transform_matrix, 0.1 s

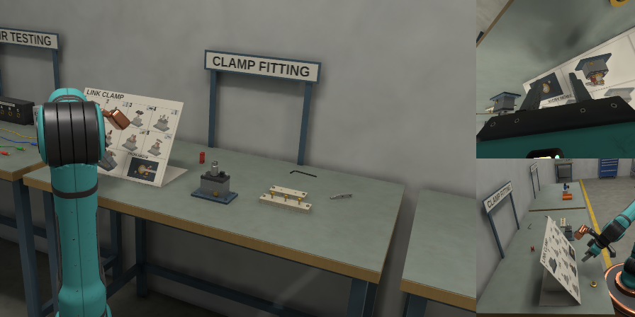R 464 232 940, 53 -22 -82, 38 92 -1, 52. Camera -683 -714 1482, 87 36 -34, 40 -91 5
matrix: -0.758 0.382 0.529 0.464 0.310 0.924 -0.223 0.232 -0.574 -0.005 -0.819 0.940; gripper: 0.052

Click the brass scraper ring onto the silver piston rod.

matrix: -0.743 0.185 0.643 0.452 0.141 0.983 -0.120 0.290 -0.654 0.001 -0.757 0.929
